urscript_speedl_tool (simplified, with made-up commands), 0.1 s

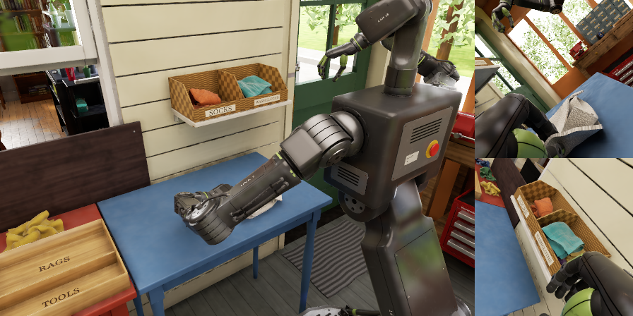R 347 307 1246, -21 98 3, -96 -21 20, 28, tips 15 25 124, 21 68 125, 4 68 125, -12 68 121, -27 70 109. L -12 705 970, 47 79 39, -66 61 -43, 0, tips 16 -42 123, 17 -59 127, 4 -56 126, -13 -49 122, -27 -50 109. Base. Camera 1536, -1 46 89, 100 2 0

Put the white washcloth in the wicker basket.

right: speedl(in_tool([0.000, 0.000, 0.000, 0.00, 0.00, 0.00]), a=5)
right: rq_move(180)
right: set_thumb([0.000, 0.000, 0.000])
right: set_index([0.000, 0.000, 0.000])
right: set_middle([0.000, 0.000, 0.000])
right: set_ring([0.000, 0.000, 0.000])
right: set_little([0.000, 0.000, 0.000])
left: speedl(in_tool([-0.003, -0.003, -0.010, 0.00, 0.00, 0.00]), a=5)
left: rq_move(255)
left: set_thumb([-0.015, 0.166, 0.056])
left: set_index([0.006, -0.135, 0.036])
left: set_middle([-0.001, -0.085, 0.015])
left: set_ring([-0.005, -0.081, 0.000])
left: set_little([-0.001, -0.072, 0.005])
set_base([0.000, 0.000, 0.00])
